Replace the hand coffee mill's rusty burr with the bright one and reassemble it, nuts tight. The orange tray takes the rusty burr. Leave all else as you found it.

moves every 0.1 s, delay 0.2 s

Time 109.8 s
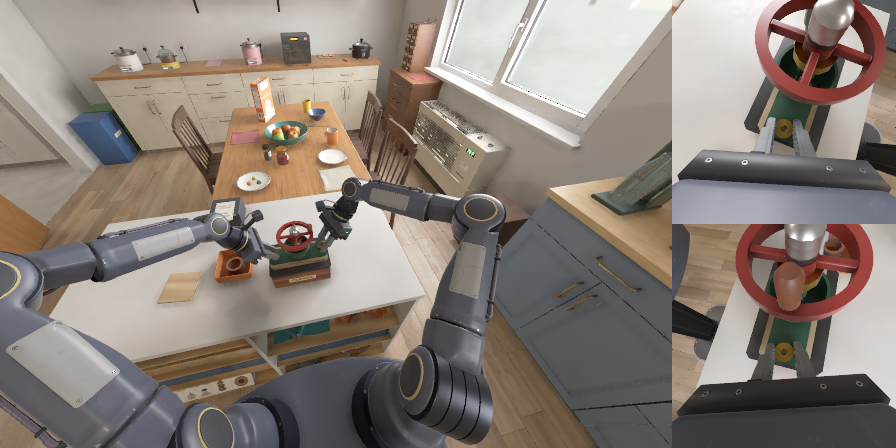C547 R486651365449583477458500591026e577588336 L450651358550584522541499409025e390565280

R501500502500546499500 L501500498500546499500
R501500501500542499500 L500500498500541499500
R502500501500535500500 L500500498500535498500
R502500500500530500500e456459478 L500500499500531499500
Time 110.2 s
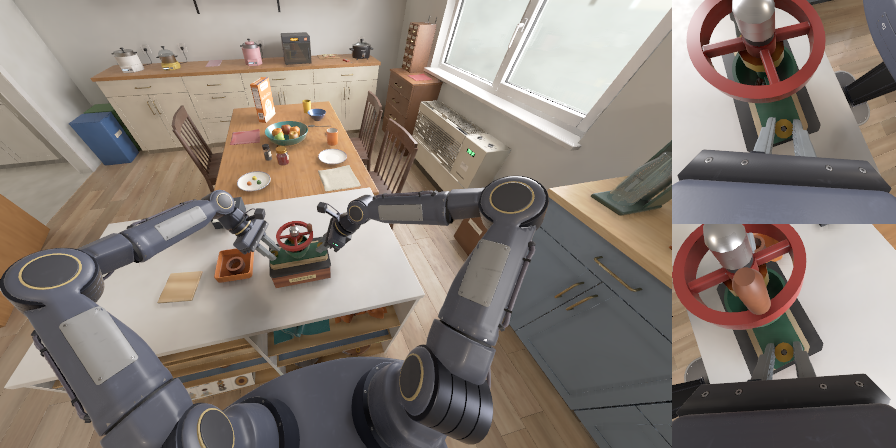C547 R486651366446583514525500597026e579569325 L451651357553584485475499403024e389582294

R502500500500527499500 L500500499500527499500
R502500500500526499500e449470477 L499500499500525499500
R502499500500519500500 L499499500500519499500
R502499499500509500500 L500499500
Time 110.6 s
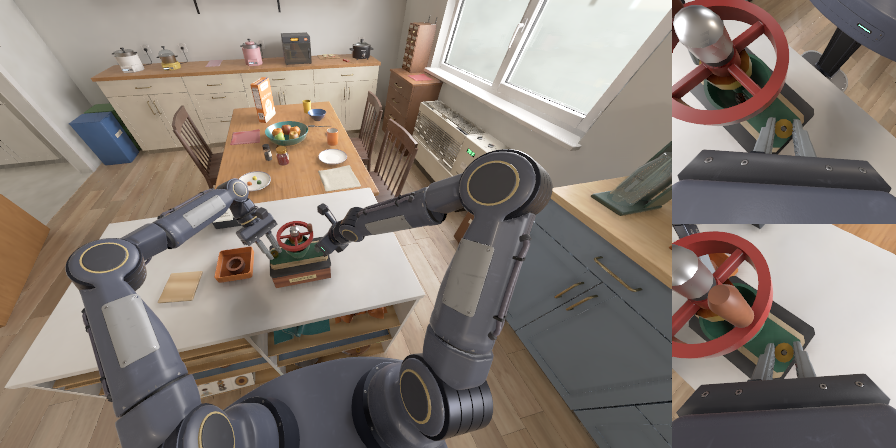C547 R486651367457583536564500577026e560550315 L451651356542583464435499424024e397589305

hold
hold
L501499499500500500500
hold
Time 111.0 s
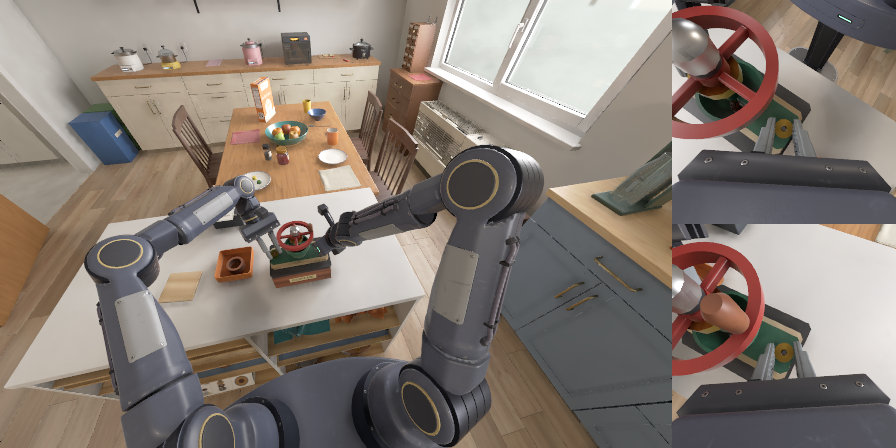C547 R487651366462583541573500568026e550544310 L451651356537583459427499432024e401590308

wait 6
R501499499500500500510 L501499499500500500511
R501499499500497500509 L501499500500497500500
R501499499500493500500 L501499501500493500500
R501499498500486500500e534517516 L501500501501485500500
R501500498500478500500e544526521 L501500500500478500500
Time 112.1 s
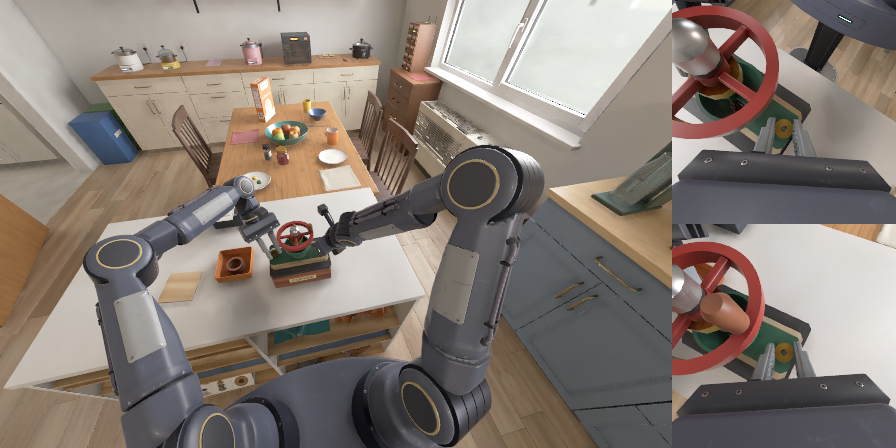C547 R487651366461583540572500570026e551545310 L451651356538583459428499431024e400590307

R499500498500473500500 L500499500500474500500
R498500498499468500500 L501499501500469500500
R499499498500463500500 L500500501500463500500
R500498497500459501500 L500499501501459500500
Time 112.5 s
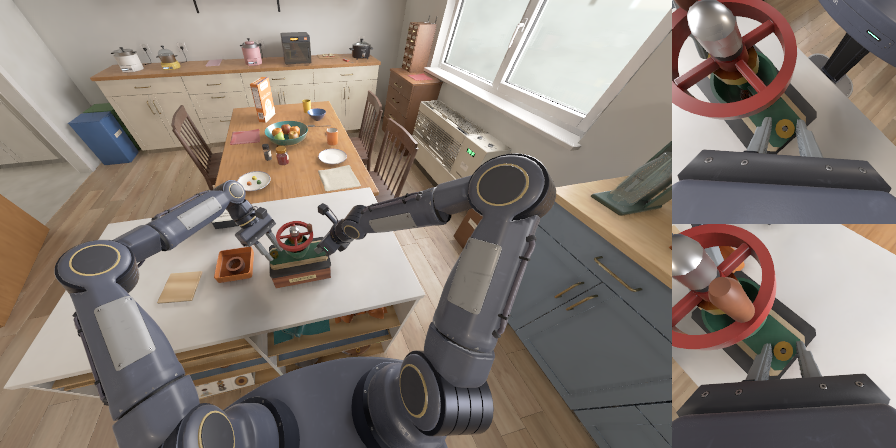C547 R486651366450583524543500590035e574560321 L451651357549583475456499410035e392585298

R500498497500456501500 L500499500501457500500
R500499497500454501500 L500499501500455500500
R500500496501452500500 L499499501500453500500
R500500496501454500500 L499499501501454500500
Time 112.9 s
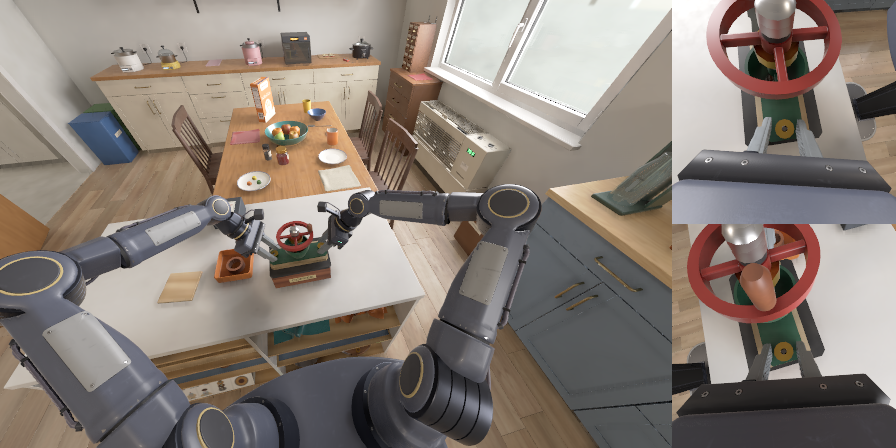C547 R486651365445583495492500600035e582578329 L451651357555584504508500400035e387576287

R501500496500455500500 L499499501501456500500
R502501497500460499500 L499499501501461500500
R501500497500468499500 L499498500501467500500
R501500498501473499482 L499498500500473500482e548474501
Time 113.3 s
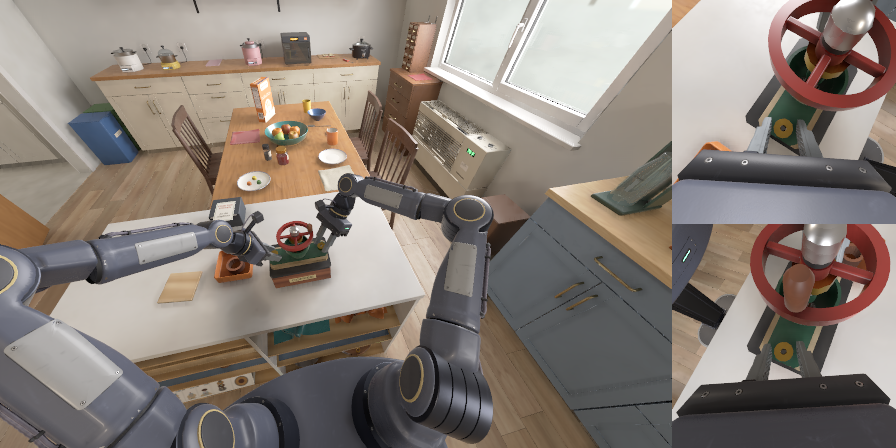C547 R487651364460583461429500571035e572593340 L451651358539584538570500429035e398557279

R501500498501480500500 L499498500500480500500
R501500499500489500500 L499499499500488500500
R500499499500503499500 L500499499500502500500
R499499499500516499500 L502500498500516500500
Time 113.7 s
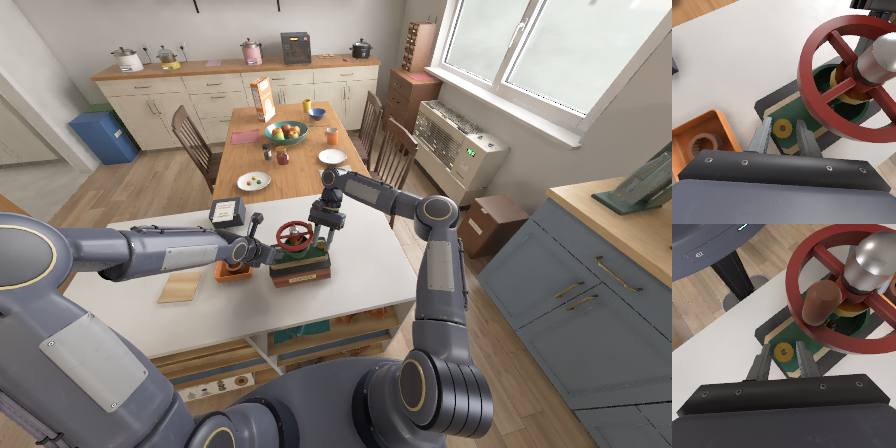C547 R487651364480583448406499534034e558597344 L450651358519583552594500465027e420543278

R498499499501525500500e528496493 L502500498500526500500e446528501
R498499499501530500500 L502500498500531500500
R498499500500535500500 L502500498500535500500
R498499500500540500490 L502499498500540499500e459545510
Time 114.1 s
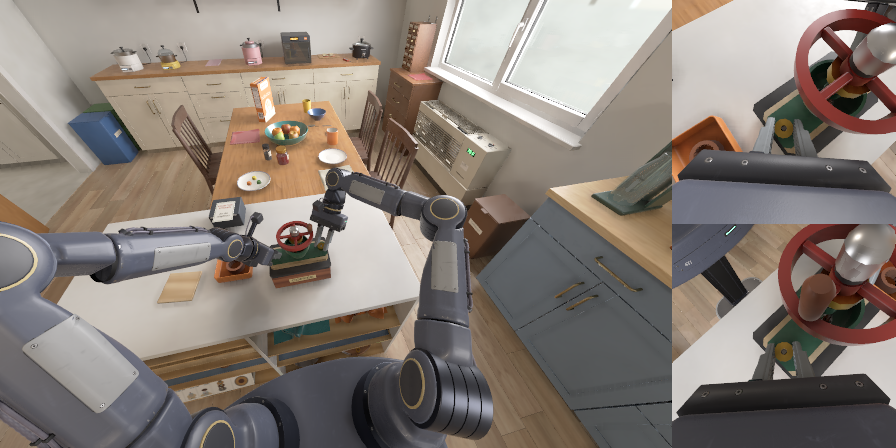C547 R487651364468583455418500558024e569594341 L450651358532584545581500442026e401554277

R499499501500544500500 L502499497500545499500
R499499501500545500500 L502499497500547499500
R500499501500545500500 L502499497500546499500
R500499502500545500500 L501499497500546498500
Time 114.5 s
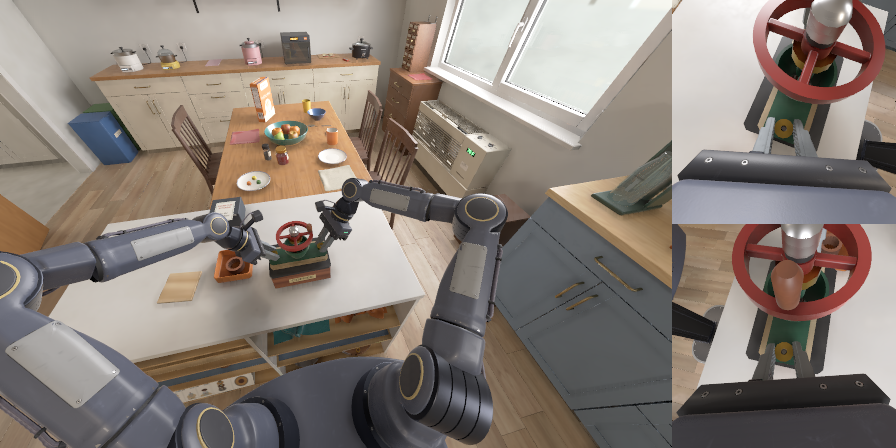C547 R486651364449583478460500592024e579586334 L450651357550584522540500408026e389568281

R500500501500544500500 L500499497500544498500
R500500501500536499500 L500499498500537499500
R501500501500529499500 L500499498500530499500
R501500500500527499500 L500499498500528499500
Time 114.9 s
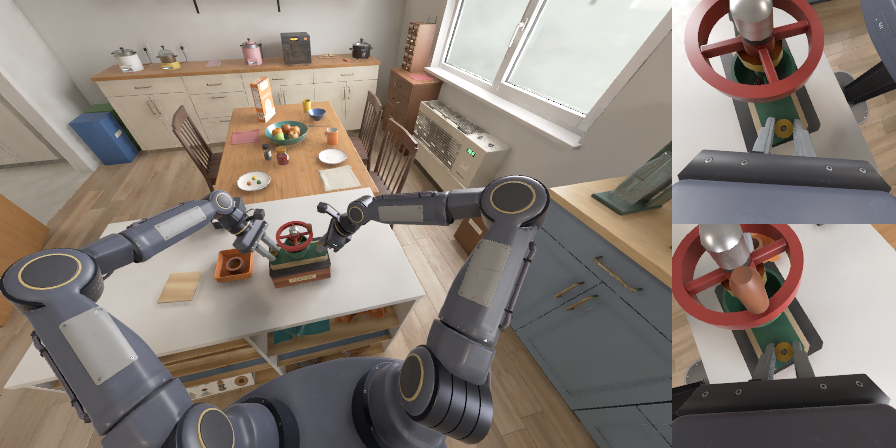C547 R486651366446583515527500596024e577565323 L450651356553584485473499404026e389583295

R501500500500526499500e448467478 L499499498500526499500
R501499500500522499511 L499499499500522499510
R501499500500510499500 L500499499500511499509
R500499499500497499500 L500499500500498499500
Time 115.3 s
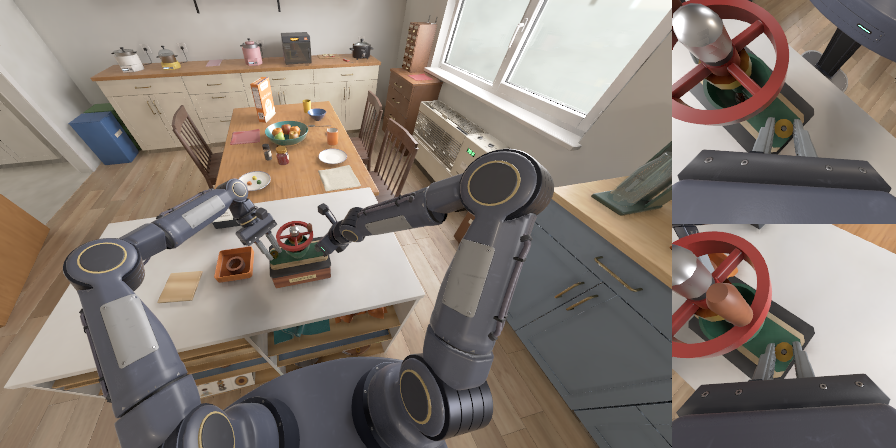C547 R486651366457583536564500577024e557548313 L450651356542583464436499423026e397589305

R501500499500486499500 L501499500500486500500
R500500499500478499500e547528524 L501499501500478500500
R499500499500474500500 L501499500501474500500
R499500498499468500500 L501499500501468500500e477489474
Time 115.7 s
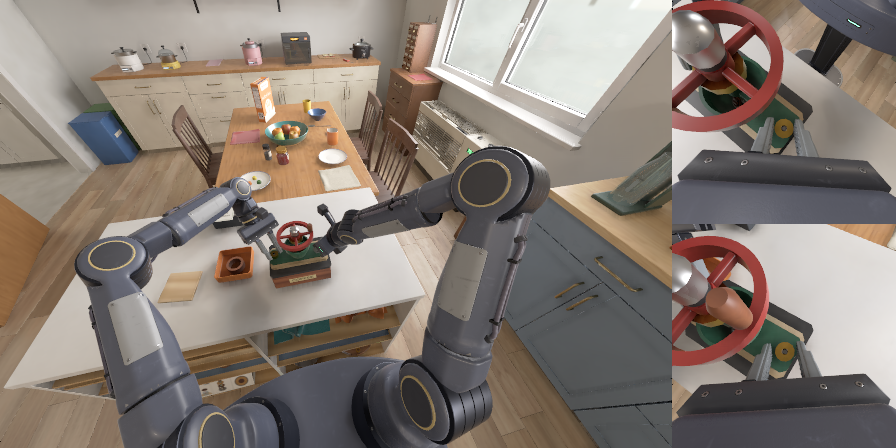C547 R486651366456583534561499579035e563551315 L451651356543583465439499421035e396588303

R499499498500463500500 L500499501500463500500
R500498498500458501500e531555526 L500499501500459499500
R500498497500455501500 L500499501501456499500
R500499496500453501500 L500499501501454500500
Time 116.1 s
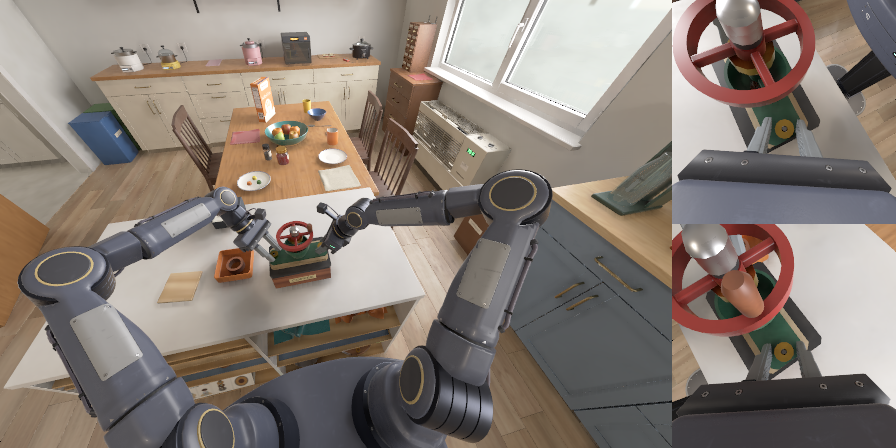C547 R486651366447584513523500597035e578567324 L451651356553583487477499403035e389583294

R500500496500453500500 L499499502500454500500
R501501496500454500500 L499499502500454500500
R501501497500455500500 L499500501500455500500
R502500497500459500500 L499499501501459500500
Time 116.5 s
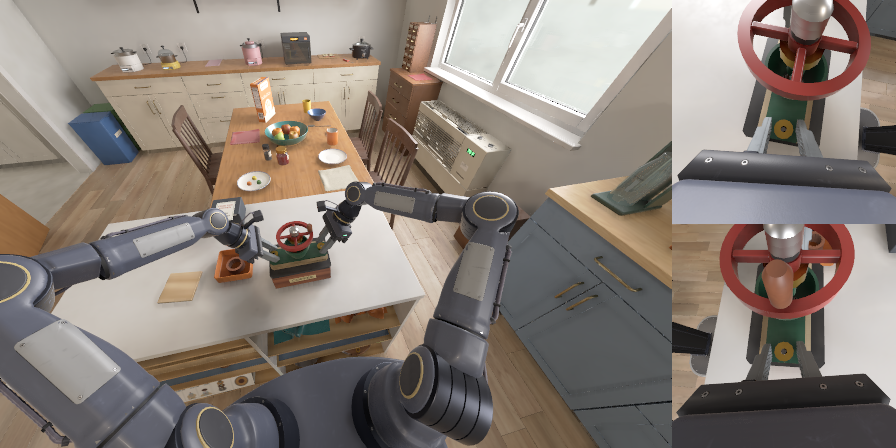C547 R486651365450583476457500590035e579587335 L451651357550583523542500409035e388568281

R502499497501467499500 L499498501501467500500
R501499498501472499482 L499498500500472500482e551472501
R501500499500480500500 L498498499500480500500
R500500498500489500500 L499499500500488500500
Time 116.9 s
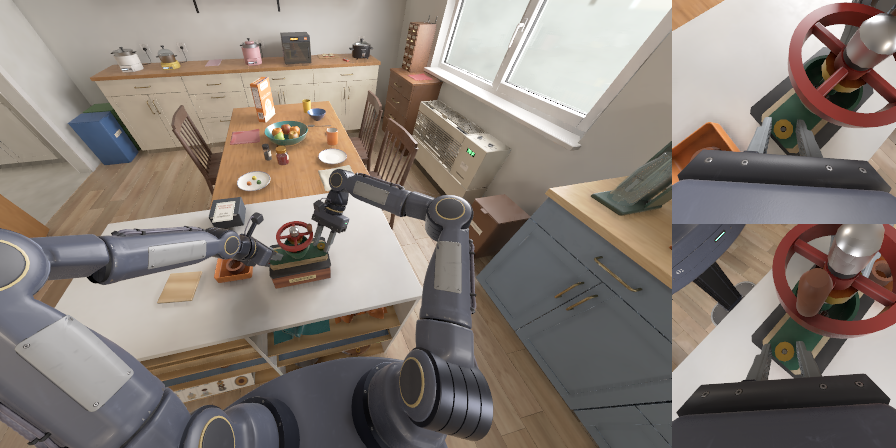C547 R487651364474583451411500546035e561595344 L450651358526583549588500453035e414546278

R501500498501495499500
L500499499500498501500
hold
R500500498500500500500
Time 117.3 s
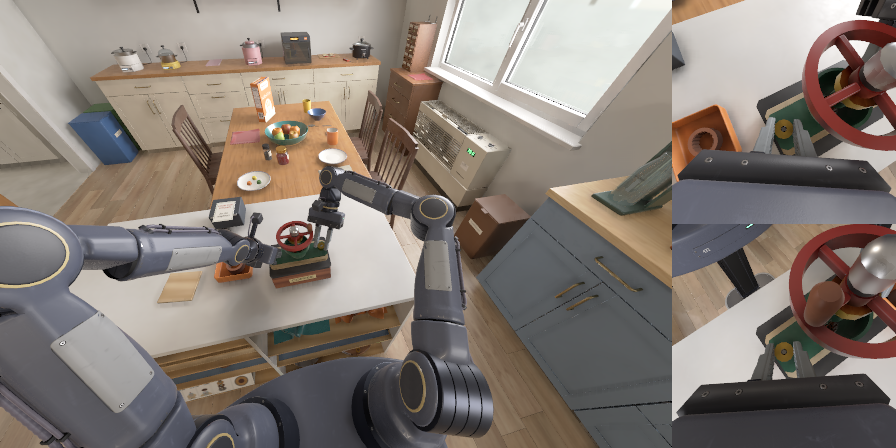C547 R487651364482583447405500532026e557596344 L450651358518583552594500467025e421543278

hold
L500499499500500500490
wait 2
R500500499500510500500 L501500498500510500500
R499500499500520500500 L502500498500520500500
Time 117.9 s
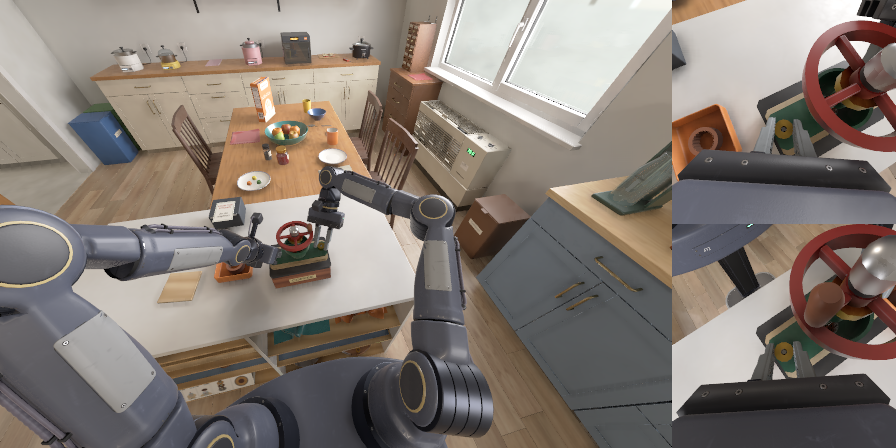C547 R487651364482583447405500532026e557596344 L450651358518583552595500468025e421543278

R499500499500524500500e527497493 L502500498500524500500
R499500499500525500500 L502500498500525500500
R499500499500526500500 L502500498500526500500
R499500499500526500500 L502500498500526500500
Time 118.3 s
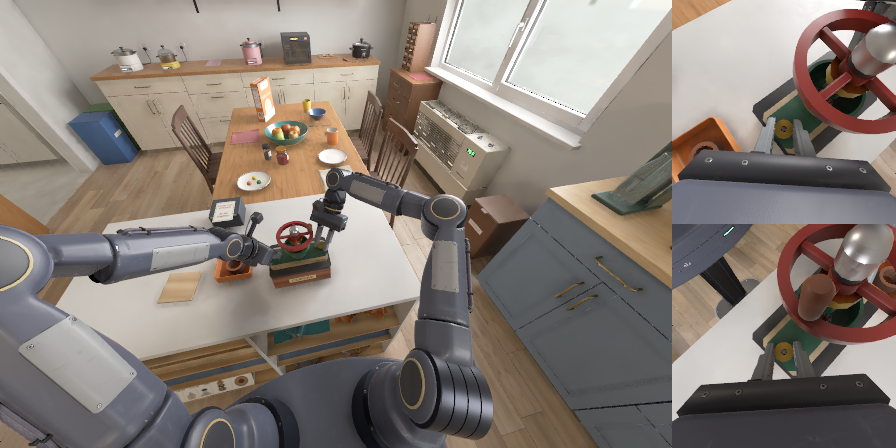C547 R487651364470583453415500553026e565594342 L450651358529583547584500446024e406550278

R500500500500526500500 L502500498500526499500
R500500500500526500500 L502499498500527499500
R500500500500526500500 L502500498500526499500
R500500500500526500500e514484487 L501500498500525499500
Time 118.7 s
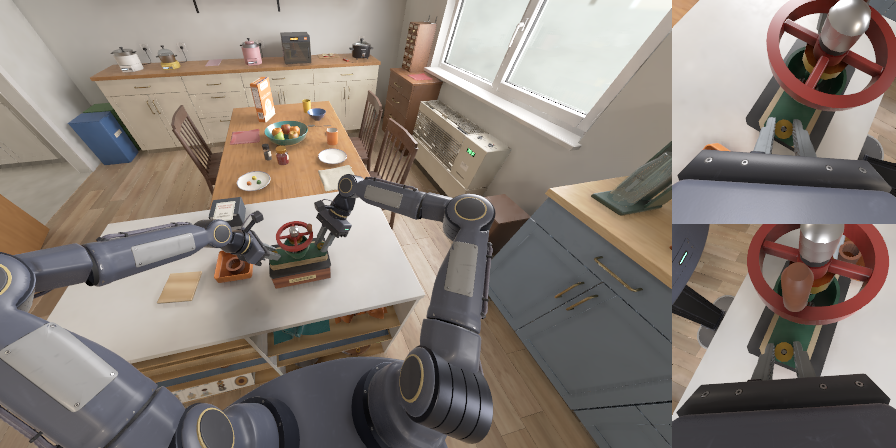C547 R486651364455583467442500581026e575590338 L450651357545584532558500419024e390564279

R500500500500526500500 L501500498500526499500
R500500500500525500500 L501500498500525499500
R500500500500526500500 L501500498500525499500
R500500500500525500500 L501500498500526499500
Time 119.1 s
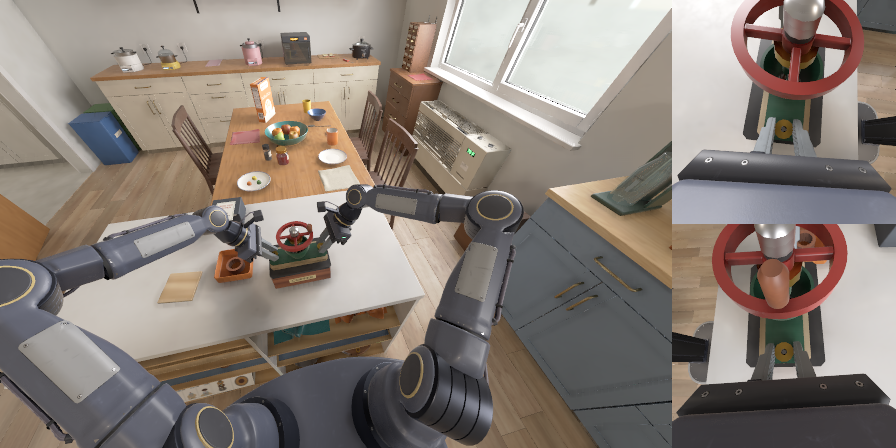C547 R486651365445583490482500598026e582579330 L451651357554584509517500401024e385578286

R500500500500526499500 L501500498500526499500
R500500500500526499500 L500500498500526499500
R500500500500526499500 L500500498500526500500
R501500500500526499500 L500500498500526500500
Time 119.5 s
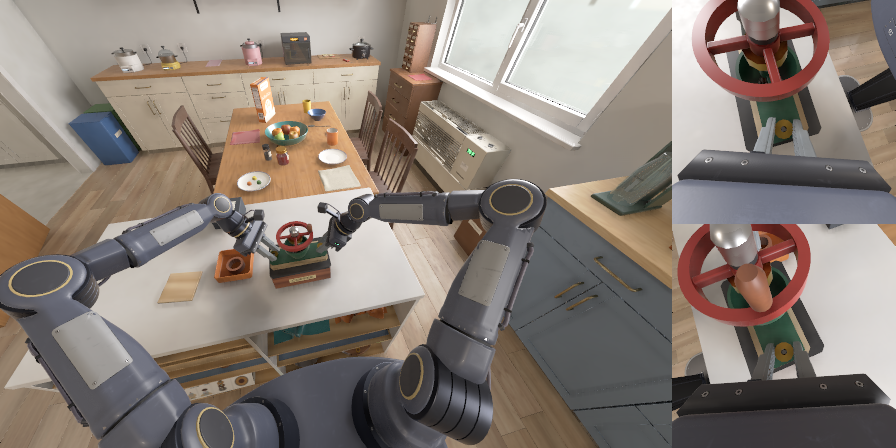C547 R486651366445583512520500598026e577565323 L451651356554583488479500402024e388586295

R501500500500526500500 L500500498500525500500
R501500500500525500500e455469480 L500500498500525500500
R500499499500500500500e500501501 L500499499500500500500
R500499499500489500490
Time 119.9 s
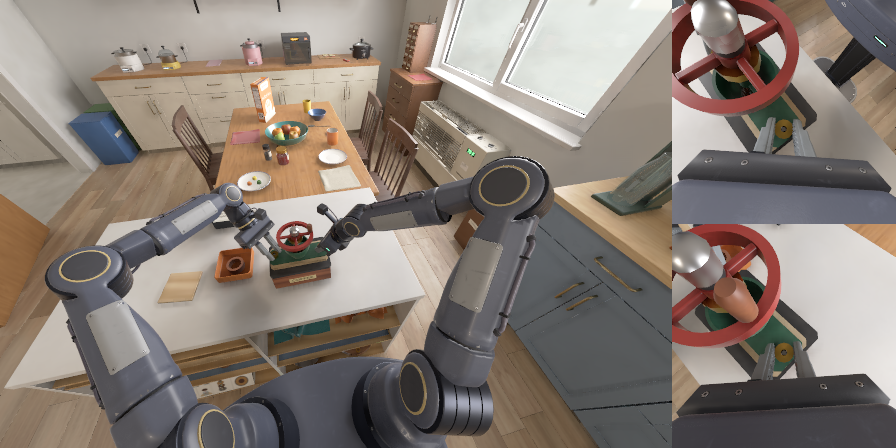C547 R486652366452583530552499585026e565553317 L451651356548583471448500414024e393590302

R500499499
hold
hold
R500499499501501500500 L500499499500500500500
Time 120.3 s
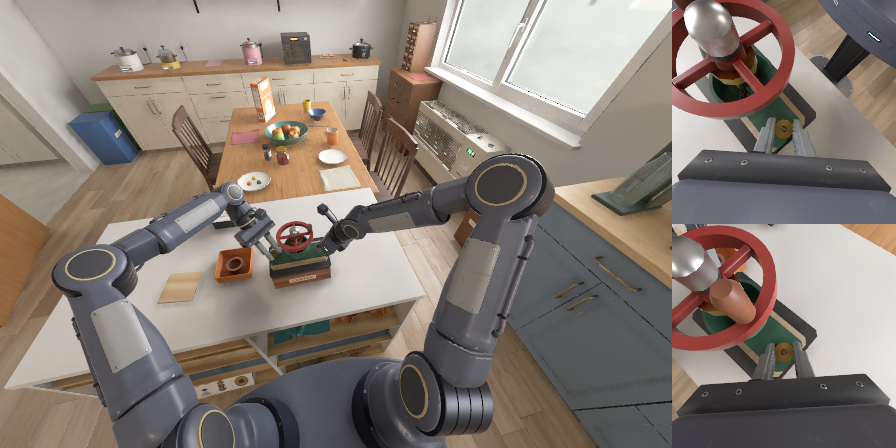C547 R486652366452583530552500585024e565553317 L451651356547583470447500415024e393590301

R500500500501507500500 L500499499500506500500
R501500500500512500500 L500499499500511500500
R501499500500509500500 L500499499500510500500
hold
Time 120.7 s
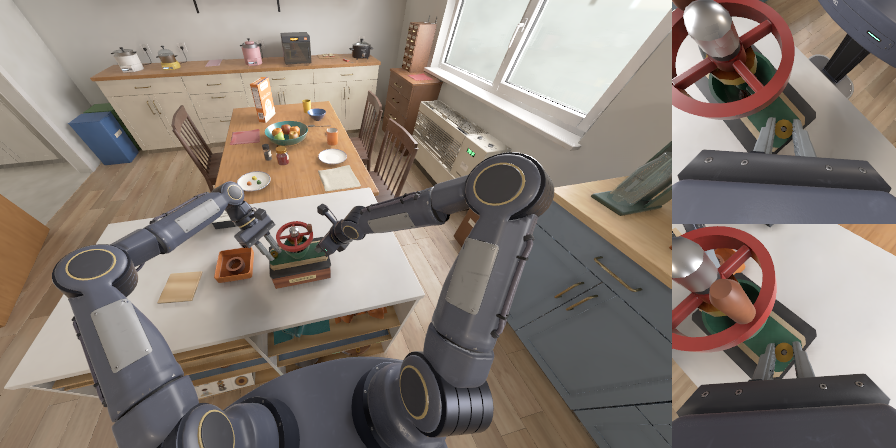C547 R486652366454583533557500582024e559549314 L451651356546583468443500418024e394591303

hold
hold
hold
R500500499500505499500
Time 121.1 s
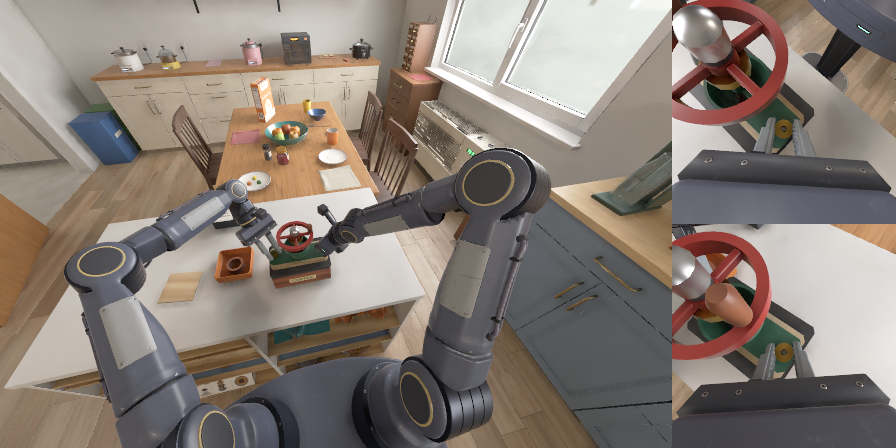C547 R486652366456583535561500579024e558548313 L451651356544583466439500421024e395591304

R500499500500508500500
R500499500500506500500
R500499499500503500500
hold
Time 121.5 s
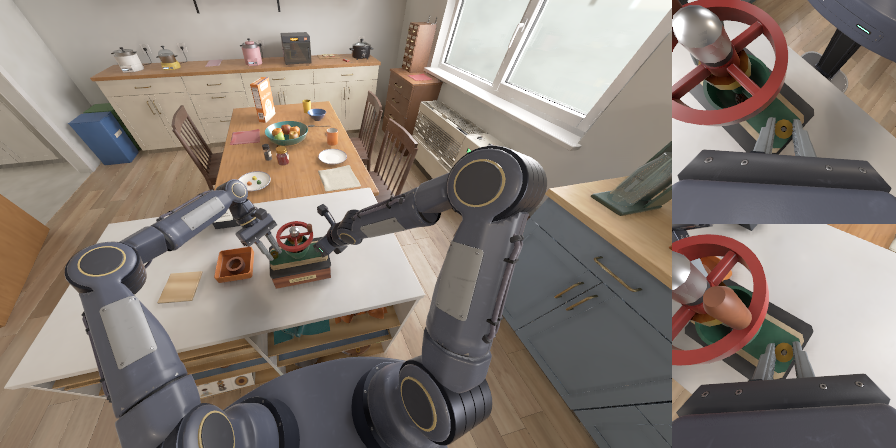C547 R486652366458583537566500575024e554546312 L451651356544583466439500421024e395591304

hold
hold
R500499499500501500518 L501499499500501500518
hold
hold
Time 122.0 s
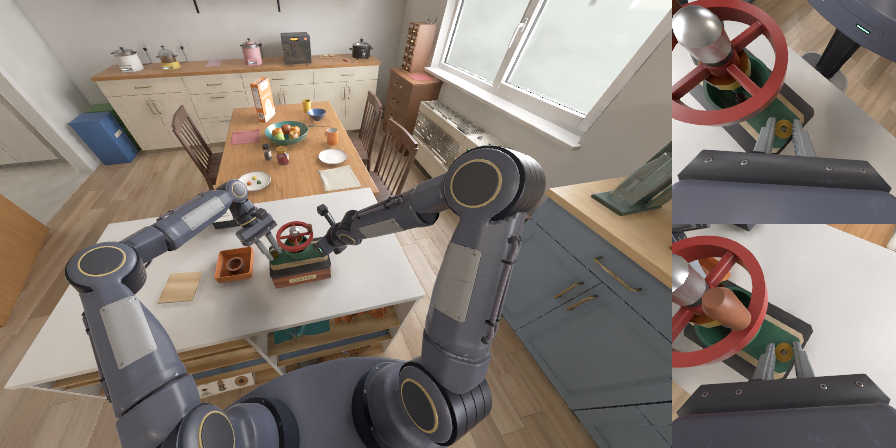C547 R486652366459583538567500574024e552545311 L451651356544583465439500421024e395591304

hold
hold
L500500499
R503496498 L498497500
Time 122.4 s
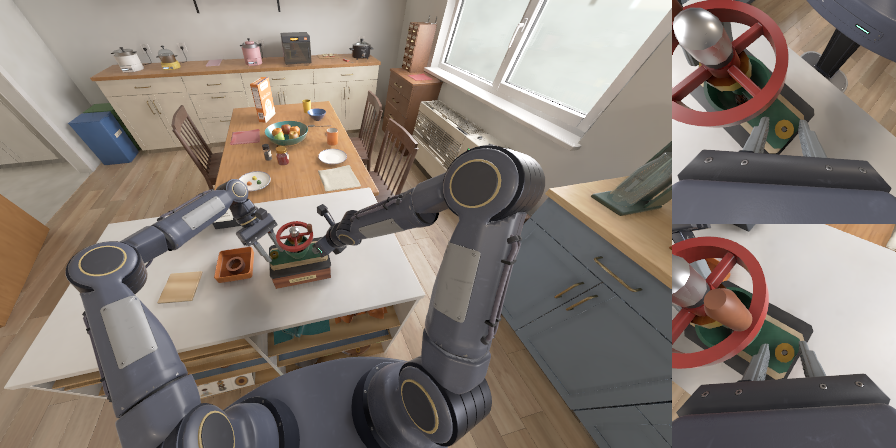C547 R486652366459583538567500574042e552545311 L451651356544583465438500421042e396591304

R505491496 L496491502
R510480491500499500500 L491481506501499500500
R516468486500497500500 L485470511501498500500
R521463486500493500500 L481464511500494500500
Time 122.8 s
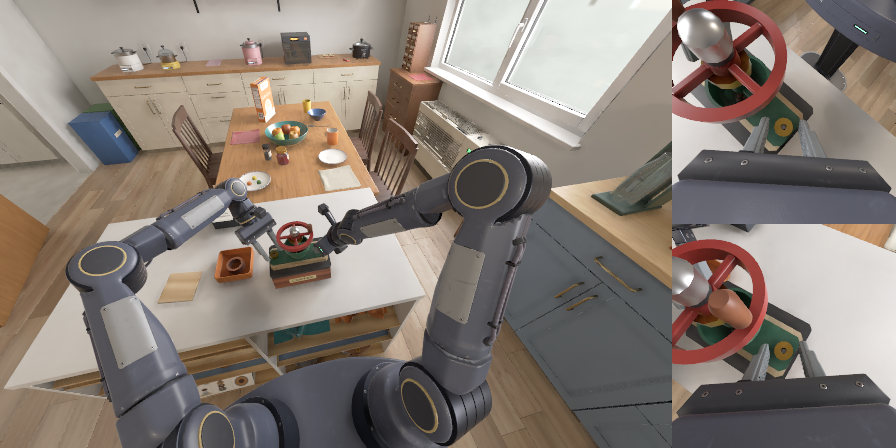C547 R487649365459583538567500574042e557544307 L450648356544583465438500421042e396590304

R521466491500486500500e543503480 L481466506500489500500
R520470495499482500540 L479469503500485500540
R518472498499477500540 L479472501500480500540
R517475501500474501540 L481476498500477500540
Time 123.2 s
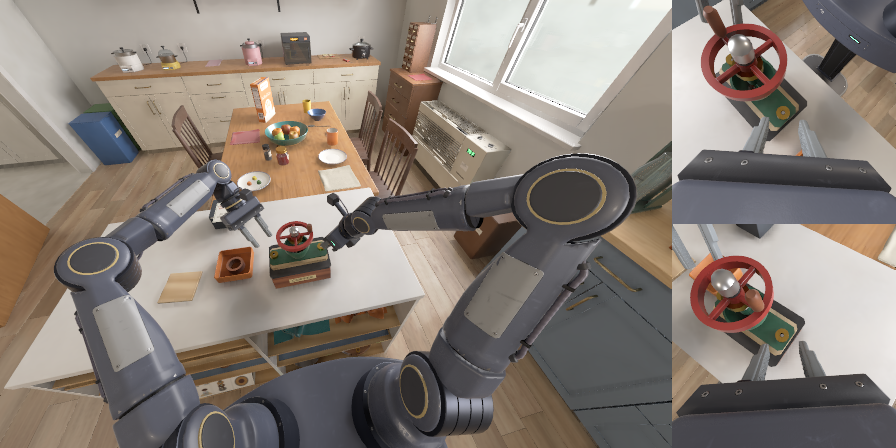C547 R496634361454583532556499583042e574544298 L441634361548583471448500414042e394583300

R515480502500477501540 L485481497500481500539
R510488501500485501540 L492488497500488500500
R505494501500492500536 L496494498500494500500
L498498498500498500500
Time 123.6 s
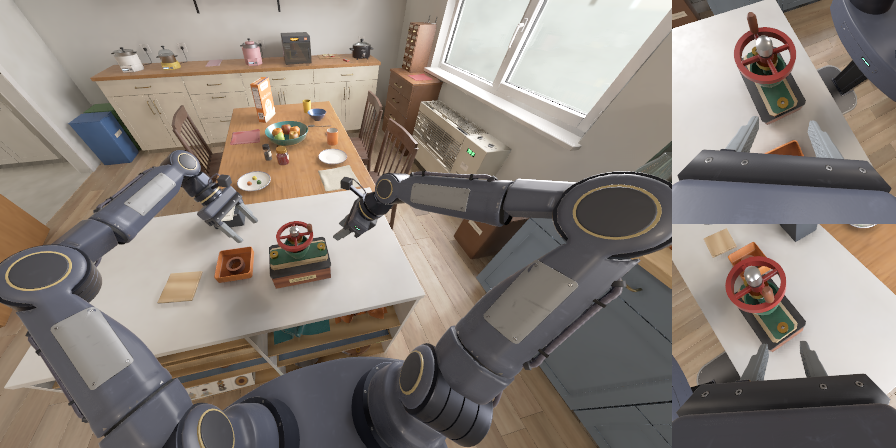C547 R502625361447583517529499596052e582547297 L434625360554583485472500404078e390577292

L500499499
hold
hold
hold
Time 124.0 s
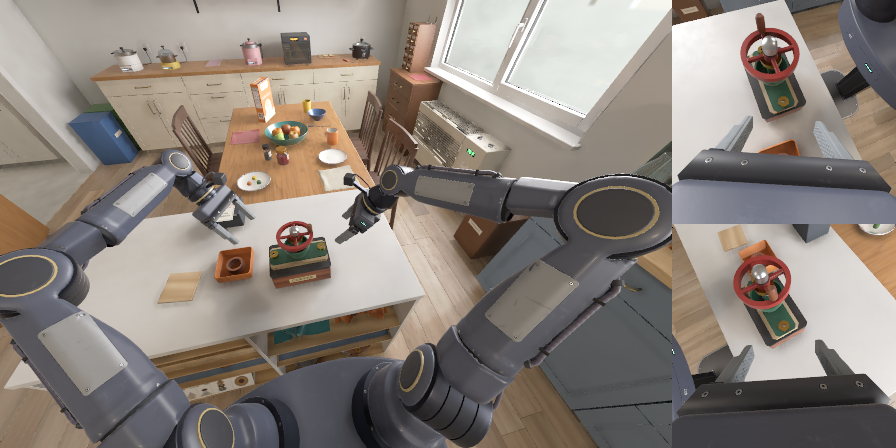C547 R503624361446583513522499598088e584549298 L433624360554583488478500402088e389576290

hold
hold
hold
hold
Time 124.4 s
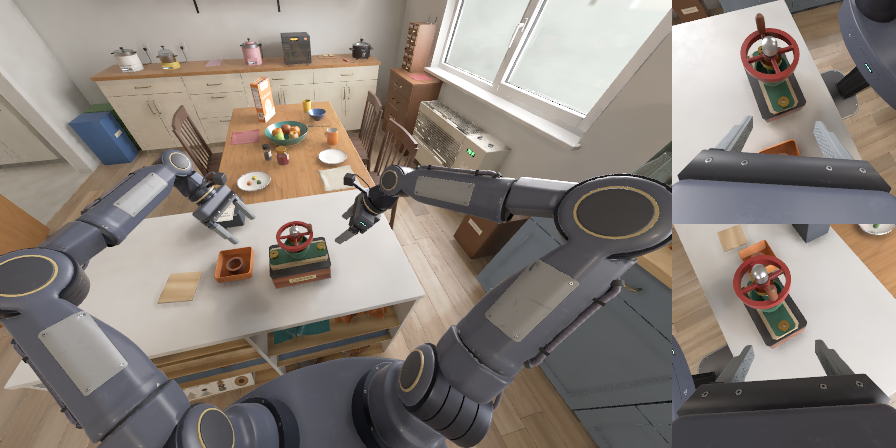C547 R503624361446583513522500597088e584549298 L433624360554583488478500402088e389576290

hold
hold
hold
hold
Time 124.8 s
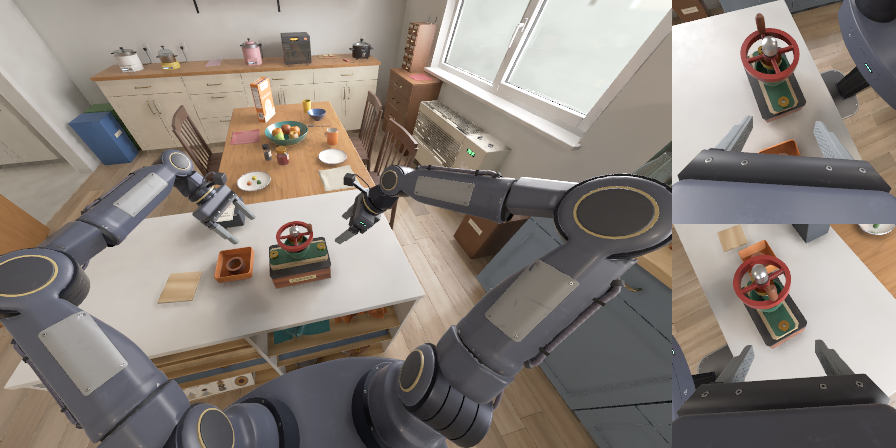C547 R503624361446583513522500597088e584549298 L433624360554583488478500402088e389576290

done
